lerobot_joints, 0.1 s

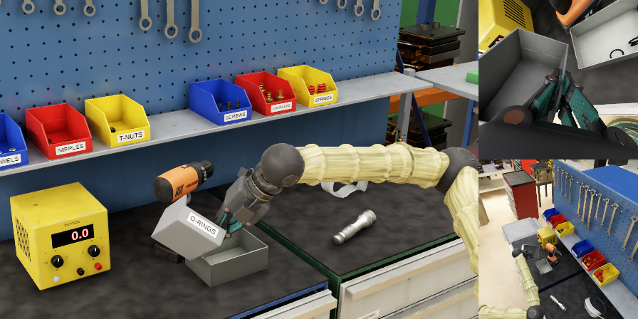R joints 140 79 59 122 79 77 125, 676 -451 161, 60 -8 -79, -79 -18 -58, 3. Torso joints 613. Camera 383 798 877, 18 -90 -39, -98 -20 2
{"j1.pos": 140.5, "j2.pos": 78.6, "j3.pos": 58.9, "j4.pos": 122.5, "j5.pos": 78.7, "j6.pos": 76.7, "j7.pos": 124.9, "grip.pos": 2, "t1.pos": 612.8}

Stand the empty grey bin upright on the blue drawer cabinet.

{"j1.pos": 139.8, "j2.pos": 74.9, "j3.pos": 57.4, "j4.pos": 122.6, "j5.pos": 74.2, "j6.pos": 78.8, "j7.pos": 122.4, "grip.pos": 0, "t1.pos": 612.8}
